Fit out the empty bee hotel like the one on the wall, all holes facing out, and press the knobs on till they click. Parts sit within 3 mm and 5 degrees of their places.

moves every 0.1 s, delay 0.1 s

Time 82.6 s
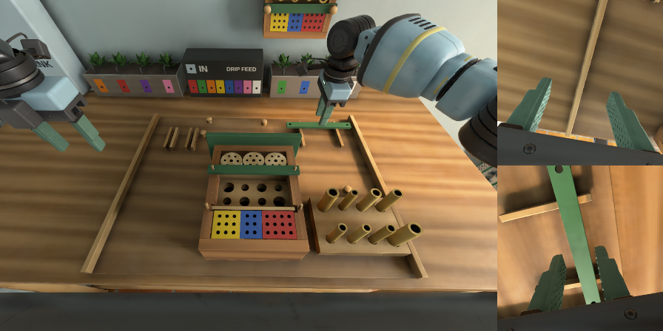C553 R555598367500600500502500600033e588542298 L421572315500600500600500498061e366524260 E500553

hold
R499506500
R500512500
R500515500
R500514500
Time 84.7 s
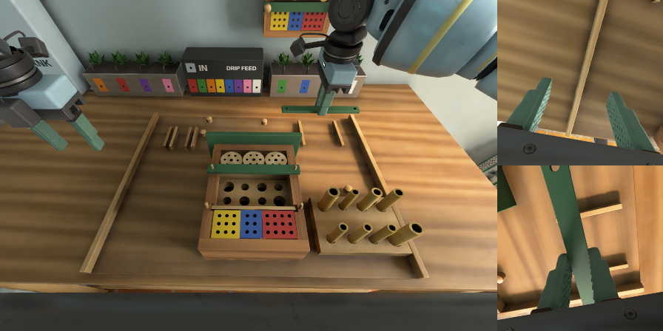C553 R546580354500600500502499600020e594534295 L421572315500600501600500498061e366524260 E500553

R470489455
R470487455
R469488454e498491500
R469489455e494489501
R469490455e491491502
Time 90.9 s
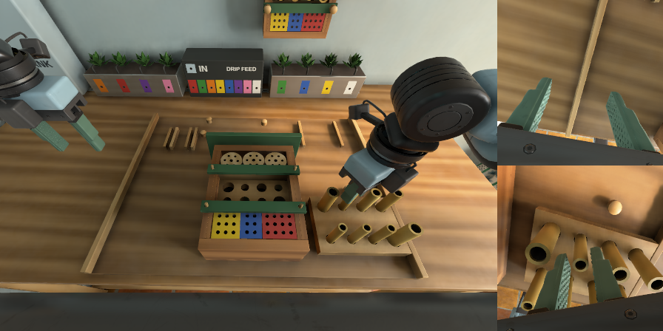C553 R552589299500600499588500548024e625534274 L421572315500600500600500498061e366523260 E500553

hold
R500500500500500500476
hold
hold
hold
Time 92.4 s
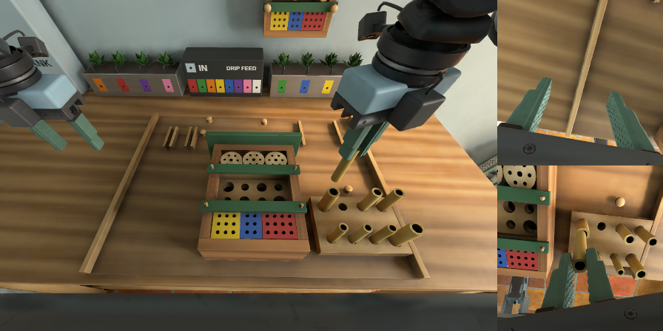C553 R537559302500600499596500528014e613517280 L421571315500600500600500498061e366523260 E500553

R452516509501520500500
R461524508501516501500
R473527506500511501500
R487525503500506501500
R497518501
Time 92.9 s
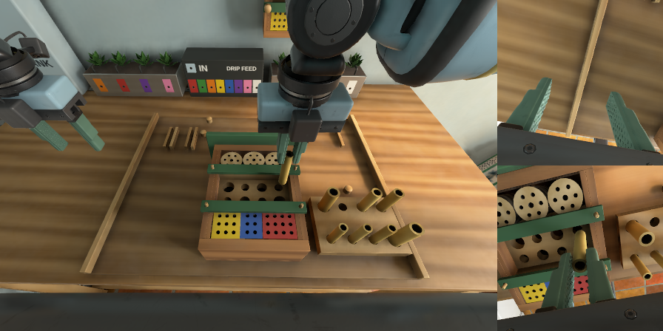C553 R517570306500600499600500499014e593515291 L421572315500600500600500498061e366523260 E500553

R500508500
hold
hold
R500502500
R500504500
R500506499
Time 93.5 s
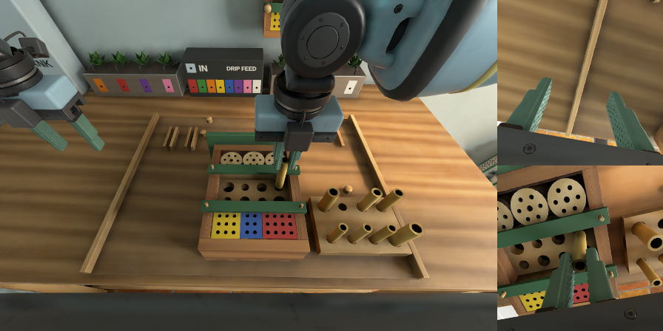C553 R517573306500600500600500498014e592518293 L421571315500600500600500498061e366523260 E500553

R500509499
R500516500
R500522501
R500524500e501508502
R500520500e499507502
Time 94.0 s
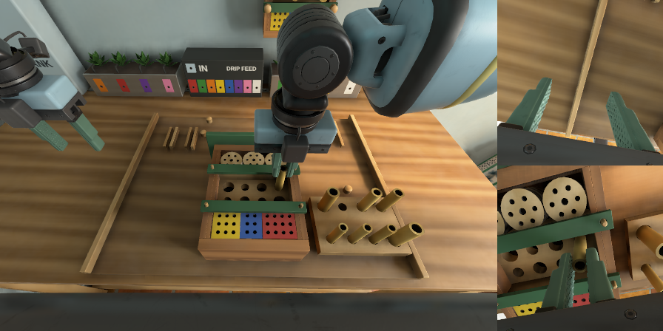C553 R517580306500600500600500498014e592521294 L421571315500600500600500498061e366523260 E500553

R500511500
hold
R500500500
hold
R500500500500500500518
hold
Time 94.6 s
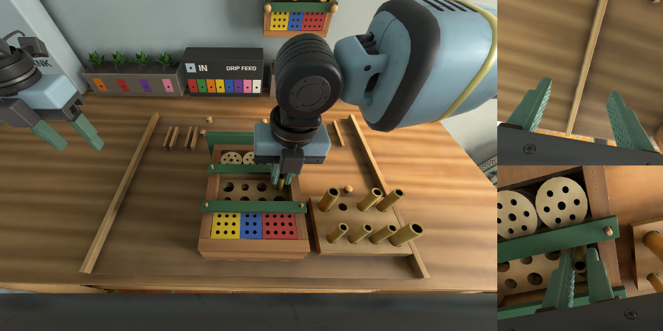C553 R517586306500600500600500498014e592523294 L421571315500600500600500498061e366523260 E500553

hold
hold
R500497499
R504485499
R511474497
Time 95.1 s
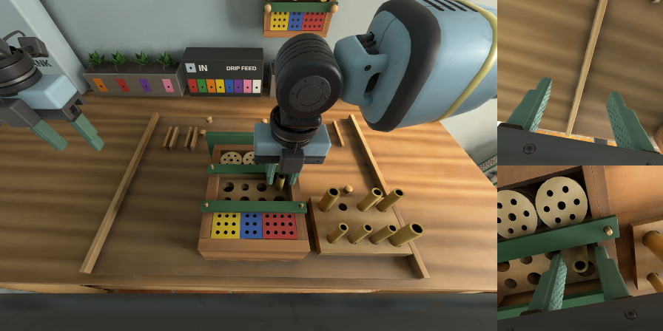C553 R517585306500600500600500498032e592523294 L421571315500600500600500498061e366523260 E500553

R525475493
R538484489
R545496488e542499476
R544504489
R533510491
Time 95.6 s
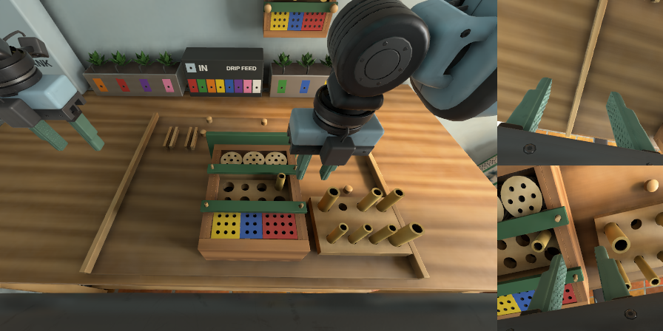C553 R532576302500600500600500498032e607520286 L421571315500600500600500498061e366523260 E500553

R521514494
R509509497
hold
hold
R500500500
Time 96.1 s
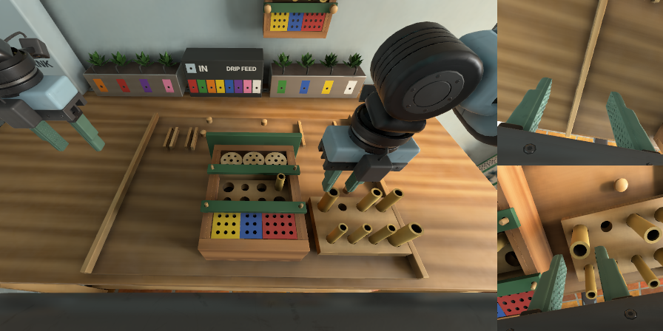C553 R542581299500600500600500498032e616524280 L421572315500600500600500498061e366523260 E500553

hold
R500502500
R500506501
R500511501
R500514500
R500515500
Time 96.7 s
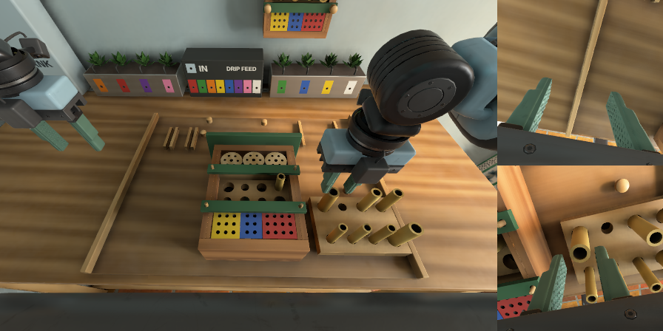C553 R542583299500600500600500498032e616525280 L421572315500600500600500498061e366523260 E500553

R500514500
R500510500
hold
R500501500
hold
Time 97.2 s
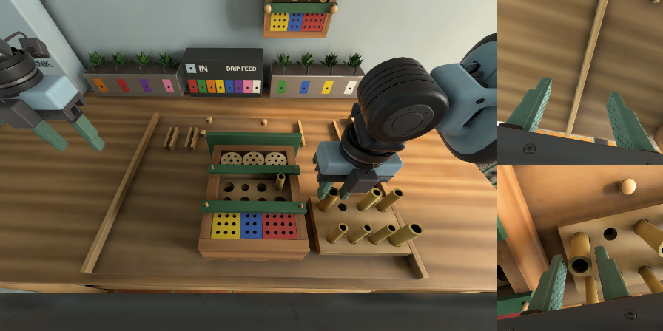C553 R542589299500600500600500498032e616528281 L421572315500600500600500498061e366523260 E500553

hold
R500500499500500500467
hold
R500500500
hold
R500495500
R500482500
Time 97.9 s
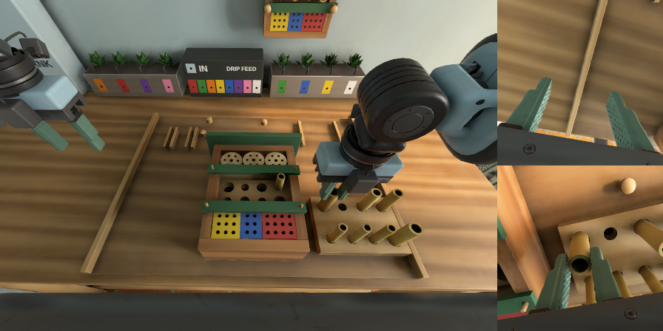C553 R542589299500600500600500498022e616528281 L421572315500600500600500498061e366523260 E500553

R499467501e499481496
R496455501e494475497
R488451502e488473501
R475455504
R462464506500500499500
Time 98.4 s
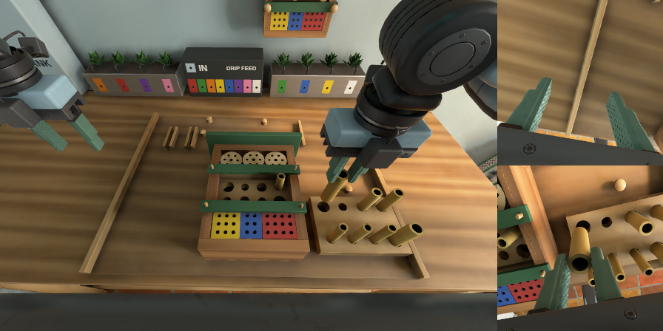C553 R539571300500600500600500498023e614518280 L421571315500600500600500498061e366523260 E500553

R453478507
R448489507
R446496507e449491519
R445500508500500501500e449494516
R445504508e448497513
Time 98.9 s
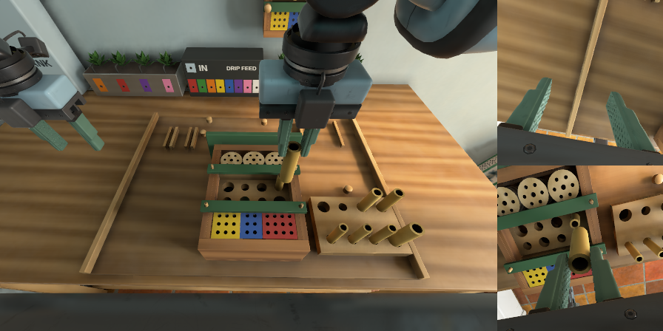C553 R515559303501600500600499498022e590509290 L421571315500600500600500498061e366523260 E500553

R449511507e452503511
R459522506e462509509
R471528505
R486528503
R496520501
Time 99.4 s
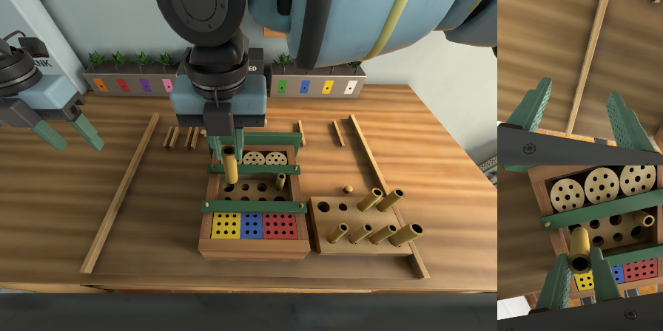C553 R491568307501600500600499498022e567512296 L421571315500600500600500498061e366523260 E500553

R500510500
hold
R500500500
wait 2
R500501499
R500503499
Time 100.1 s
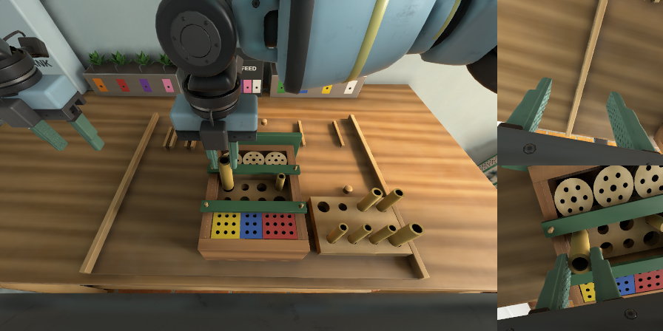C553 R490573307500600500600500498022e566515297 L421571315500600500600500498061e366523260 E500553

R500506499
R500511500
R500519500
R500523500
R500522500
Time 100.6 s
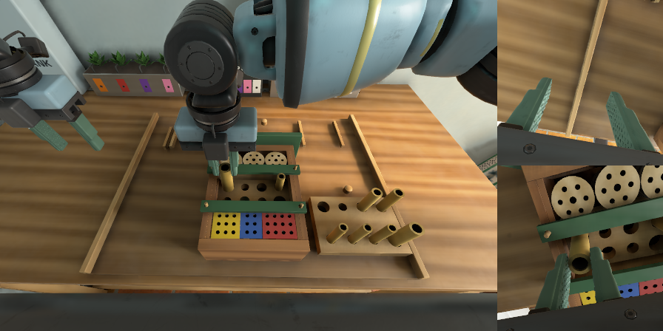C553 R490580307500600500600500498022e566517298 L421571315500600500600500498061e366523260 E500553

R500517500e498507502
R500509500e499500500
Re500500500
hold
R500501500
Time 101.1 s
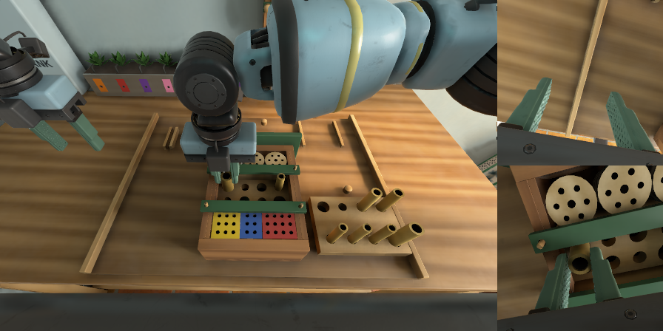C553 R490585307501600500600499498022e565520299 L421571315500600500600500498061e366523260 E500553

R500500500
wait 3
R500500500500500500510
R500500500500500500507
hold
hold
